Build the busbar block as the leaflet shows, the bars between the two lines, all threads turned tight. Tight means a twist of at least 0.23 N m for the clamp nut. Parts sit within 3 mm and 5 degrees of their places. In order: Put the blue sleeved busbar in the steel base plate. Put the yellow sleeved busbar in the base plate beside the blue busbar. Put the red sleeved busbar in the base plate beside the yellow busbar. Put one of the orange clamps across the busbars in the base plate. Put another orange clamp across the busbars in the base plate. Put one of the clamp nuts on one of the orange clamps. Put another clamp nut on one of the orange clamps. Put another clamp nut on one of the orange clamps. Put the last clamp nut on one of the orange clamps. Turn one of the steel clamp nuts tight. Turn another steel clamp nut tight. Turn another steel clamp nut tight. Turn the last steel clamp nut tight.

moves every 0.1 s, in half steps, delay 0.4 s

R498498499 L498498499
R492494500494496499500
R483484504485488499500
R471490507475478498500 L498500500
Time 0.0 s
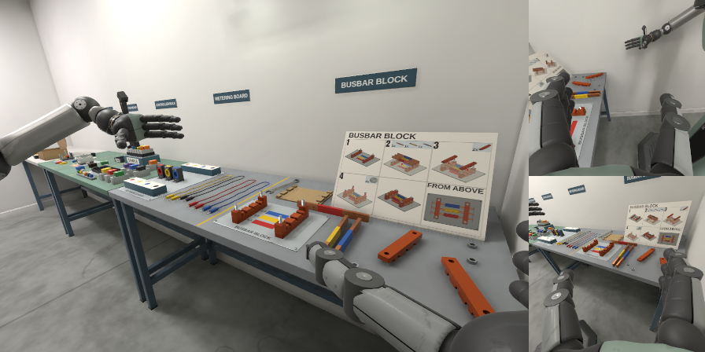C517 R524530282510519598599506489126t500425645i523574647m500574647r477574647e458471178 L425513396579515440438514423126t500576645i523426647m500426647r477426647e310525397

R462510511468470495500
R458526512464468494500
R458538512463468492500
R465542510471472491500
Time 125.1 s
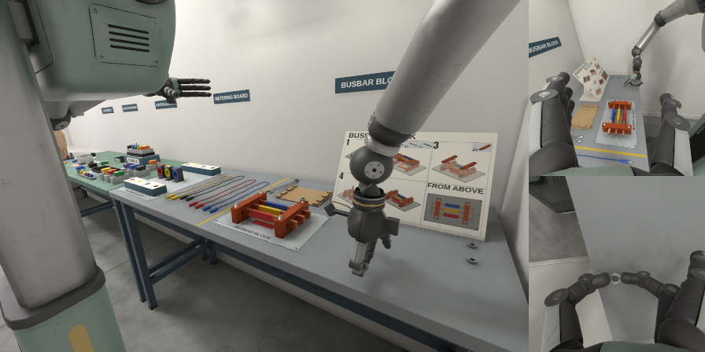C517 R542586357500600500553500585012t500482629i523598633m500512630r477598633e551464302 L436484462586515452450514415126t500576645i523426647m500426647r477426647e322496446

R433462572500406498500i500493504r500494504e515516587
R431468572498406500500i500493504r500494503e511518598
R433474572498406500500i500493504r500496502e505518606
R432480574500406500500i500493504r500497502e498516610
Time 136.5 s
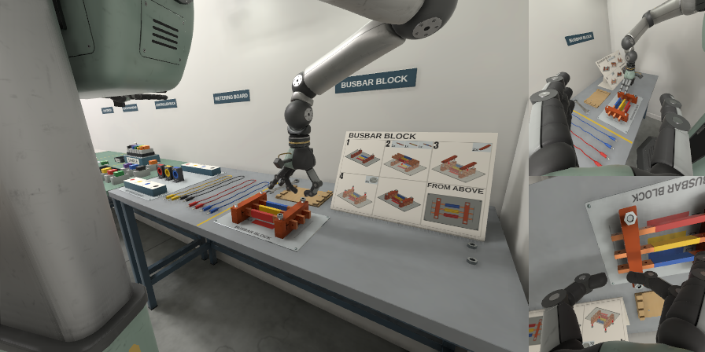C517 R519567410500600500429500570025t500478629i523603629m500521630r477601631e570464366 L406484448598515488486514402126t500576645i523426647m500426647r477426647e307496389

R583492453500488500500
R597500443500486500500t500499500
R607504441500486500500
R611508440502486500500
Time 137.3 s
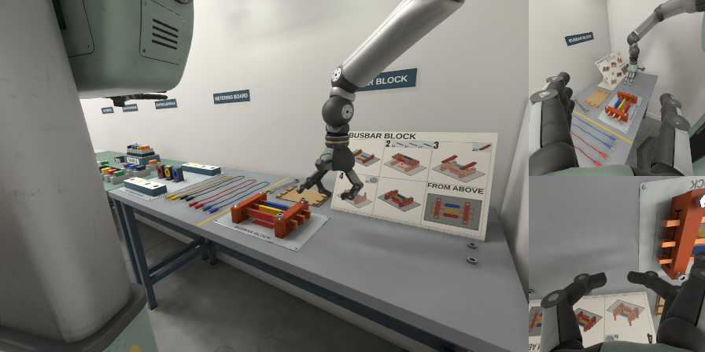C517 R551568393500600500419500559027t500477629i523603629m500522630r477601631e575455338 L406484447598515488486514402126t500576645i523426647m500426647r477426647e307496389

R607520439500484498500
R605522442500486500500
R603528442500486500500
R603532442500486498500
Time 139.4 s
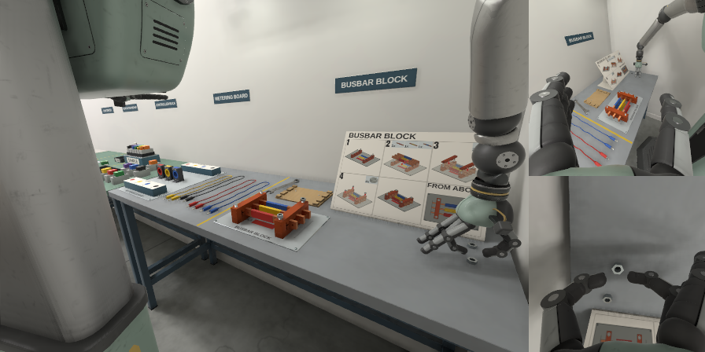C517 R611592361500600500406500533027t500477629i523603629m500522630r477601631e574458334 L406484447598515488486514402126t500576645i523426647m500426647r477426647e307497389

hold
R498498499500498500500
R498502499500490500500
R498506499500480500500
R498508499500474498500
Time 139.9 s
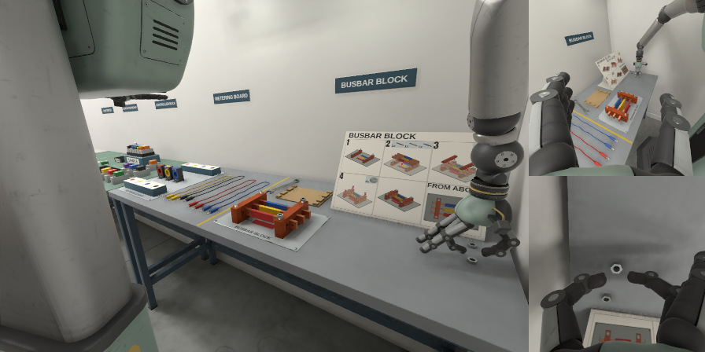C517 R611592361500600500406500533027t500477629i523603629m500522630r477601631e574458334 L406484447598515488486514402126t500576645i523426647m500426647r477426647e307497389

R498508500500474498500
R498508500500474500500
R498506499500476500500
R498506499500484500500
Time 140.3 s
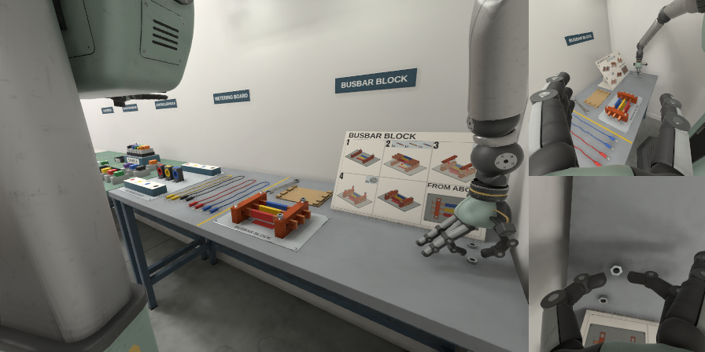C517 R611593361500600500402500521027t500477629i523603629m500522630r477601631e574459334 L406484447598515488486514402126t500576645i523426647m500426647r477426647e307497389

R498508499
R498510499
R498510499
R500510498
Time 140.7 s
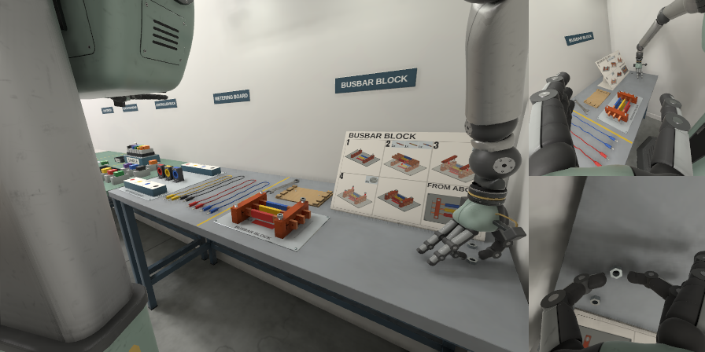C517 R611595361500600500400500504027t500477629i523603629m500522630r477601631e574460336 L406484447598515488486514402126t500576645i523426647m500426647r477426647e307497389

R500508498
R498498499r500502498
Rt500499501
R500498500r500503497
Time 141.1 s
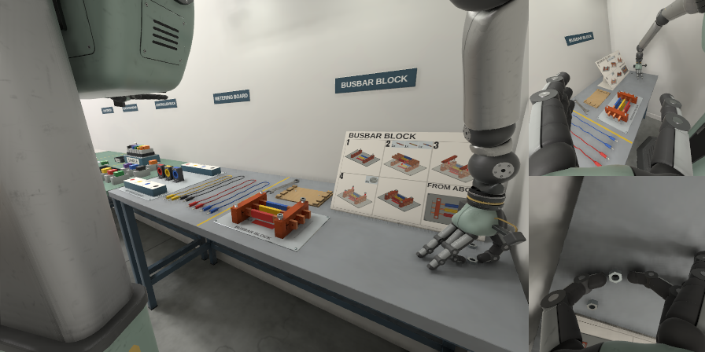C517 R611597361500600500400500504027t500477628i523603629m500522630r477601631e573462338 L406484447598515488486514402126t500576645i523426647m500426647r477426647e307497389

Rr500502498
Rr500503497
hold
Rt500502500m500498500r500502498
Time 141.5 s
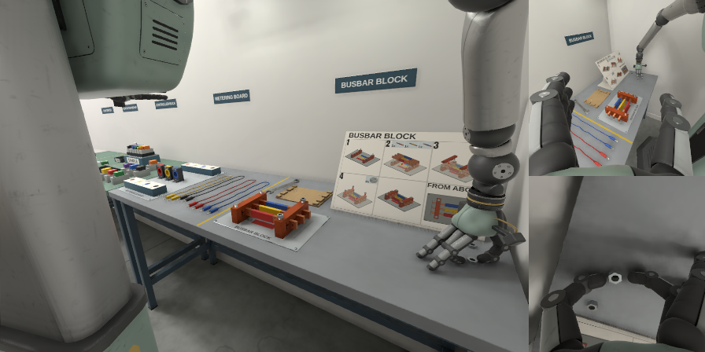C517 R610597361500600500400500504027t500477628i523603629m500522630r477601631e573462337 L406484447598515488486514402126t500576645i523426647m500426647r477426647e307497389

Rt500505500m500496500
Rm500496500
Rm500496500
Rt500503500m500496500
Rm500496500
Rt500503500m500496500
Rt500503500m500496500
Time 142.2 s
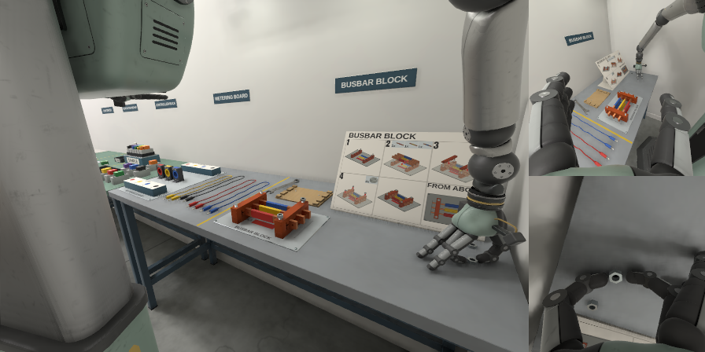C517 R610597361500600500400500504021t500480629i523603629m500519630r477601631e573462337 L406484447598515488486514402126t500576645i523426647m500426647r477426647e307497389

Rt500499500m500500501
Rt500501499i500498502m500497498r500501499
Rt500503498i500494505m500493496r500498502
Rt500505497m500492495r500495504
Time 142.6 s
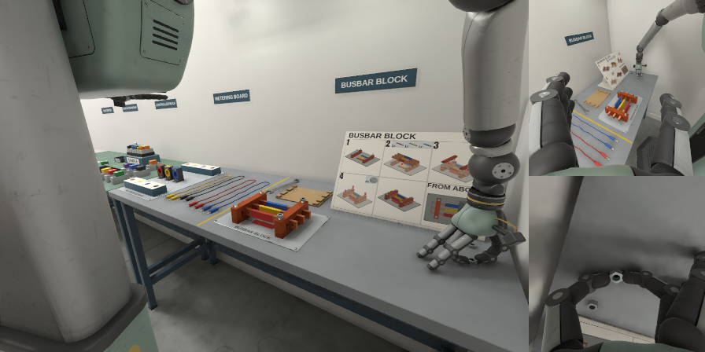C517 R610597361500600500400500504014t500482629i523603629m500515631r477600631e573462337 L406484447598515488486514402126t500576645i523426647m500426647r477426647e307497389

Ri500494505r500492506
Rt500506497i500494505m500492497r500492506
Ri500494505
Ri500494505r500494505
R502502500t500505498i500494505r500494505
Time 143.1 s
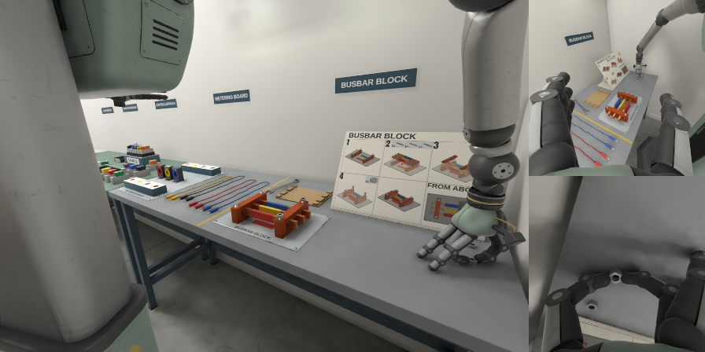C517 R610597361499600500400499504012t500483628i523599632m500513629r477598633e573462337 L406484447598515488486514402126t500576645i523426647m500426647r477426647e307497389

hold
R500498498i500492506r500492506
R492482502501498496500
R482464509501494496500
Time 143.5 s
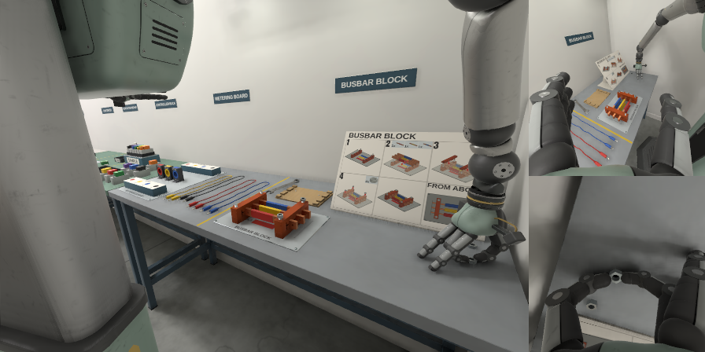C517 R610597361499600500400499504012t500483628i523597634m500513630r477597634e573462338 L406484447598515488486514402126t500576645i523426647m500426647r477426647e307497389

R453450520500484498500
R424446533500474498500
R403452542500468498500
R392458549500464500500
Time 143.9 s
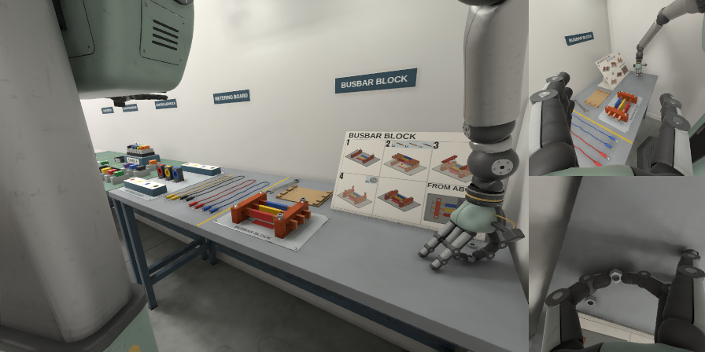C517 R608593362500600500400500502012t500483628i523591639m500513630r477590640e574459334 L406484447598515488486514402126t500576645i523426647m500426647r477426647e307497389

R388466554500460500500
R385472553498460500500
R383478553498460500500
R385480553500460500500
